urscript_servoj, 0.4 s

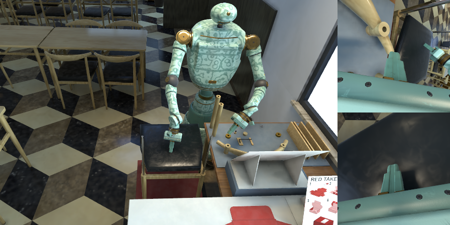R joints 45 16 -38 39 36 -52 -138, 627 -298 789, 48 -9 -87, -18 -98 1, 0. L joints 31 23 -39 83 72 -58 -132, 538 85 887, 42 -60 -69, -2 -76 65, 0. Torso joints 418. Base. Camera 1650 -360 1976, -76 2 -65, -1 100 5
servoj([0.7802, 0.2730, -0.6663, 0.6856, 0.6233, -0.9074, -2.4073]) # right
rq_move(255) # right
servoj([0.5347, 0.4030, -0.6812, 1.4451, 1.2480, -1.0101, -2.3124]) # left
rq_move(255) # left
set_torso([0.418])
set_base([0.000, 0.000, 0.0000])

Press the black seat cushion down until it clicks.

servoj([0.7060, 0.3336, -0.6346, 0.9014, 0.6701, -1.1001, -2.3120]) # right
servoj([0.5352, 0.4026, -0.6813, 1.4434, 1.2488, -1.0098, -2.3135]) # left
set_base([0.000, 0.000, 0.0001])
